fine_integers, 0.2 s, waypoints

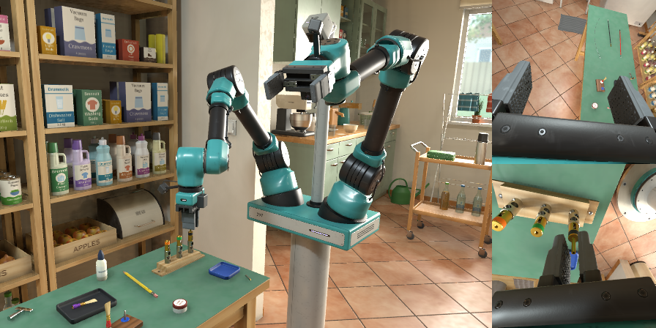R 650 -34 112, 0 0 -100, -91 -42 0, 14. L 714 348 512, 92 7 -39, 8 -100 1, 94. Camera 1364 788 518, -74 -64 -20, -65 76 3
64962,-3353,11213,26512,-16852,14,1361,71417,34753,51161,-25920,-1203,-17096,9400

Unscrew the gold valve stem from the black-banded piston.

64981,-3335,11217,22138,-22286,13,1361,71425,34739,51161,-25920,-1203,-17096,9400
